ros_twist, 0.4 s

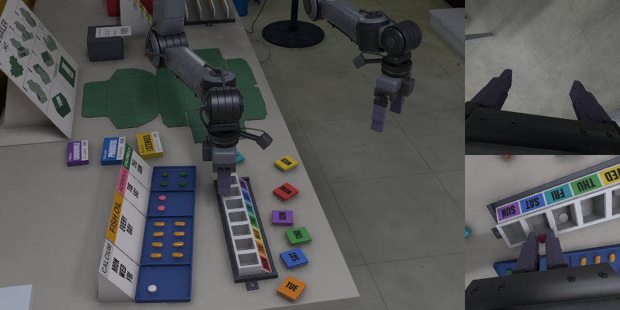R 298 -418 852, 0 0 -100, 63 -78 0, 15. L 493 -17 905, 0 0 -100, 0 100 0, 94. Base. Camera 925 -1210 1669, -49 64 -59, 80 61 0

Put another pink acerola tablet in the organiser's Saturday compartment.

right_twist: {linear: {x: 0.015, y: 0.013, z: -0.012}, angular: {x: 0.00, y: 0.00, z: 0.00}}
right_gripper: {position: 0.013}
left_twist: {linear: {x: 0.000, y: 0.000, z: 0.000}, angular: {x: 0.00, y: 0.00, z: 0.00}}
left_gripper: {position: 0.094}
cmd_vel: {linear: {x: 0.000, y: 0.000}, angular: {z: 0.000}}
